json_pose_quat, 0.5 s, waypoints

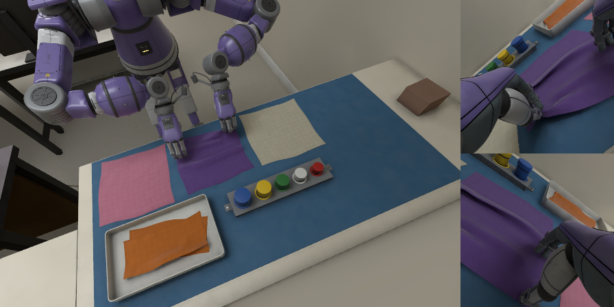R 449 12 21, 1 0 -100, 99 -10 1, 70, tips 15 5 125, 21 89 126, 4 89 125, -12 89 121. L 443 189 40, 1 0 -100, -99 11 -1, 0, tips 14 -53 121, 21 -64 125, 4 -65 124, -12 -62 122. Base. Camera 962 71 674, -53 12 -84, 36 93 -9
{"right": {"position": [0.449, 0.012, 0.021], "rotation": [0.003, 0.743, 0.669, 0.002], "gripper": 0.070, "thumb": [0.015, 0.005, 0.125], "index": [0.021, 0.089, 0.126], "middle": [0.004, 0.089, 0.125], "ring": [-0.012, 0.089, 0.121]}, "left": {"position": [0.443, 0.189, 0.040], "rotation": [0.004, -0.666, 0.746, -0.001], "gripper": 0.000, "thumb": [0.014, -0.053, 0.121], "index": [0.021, -0.064, 0.125], "middle": [0.004, -0.065, 0.124], "ring": [-0.012, -0.062, 0.122]}, "base": [0.000, 0.000, 0.000]}

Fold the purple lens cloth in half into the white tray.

{"right": {"position": [0.450, 0.012, 0.015], "index": [0.021, 0.090, 0.126], "middle": [0.004, 0.090, 0.126]}, "left": {"thumb": [0.017, -0.060, 0.118], "index": [0.020, -0.056, 0.123], "middle": [0.004, -0.065, 0.123]}}
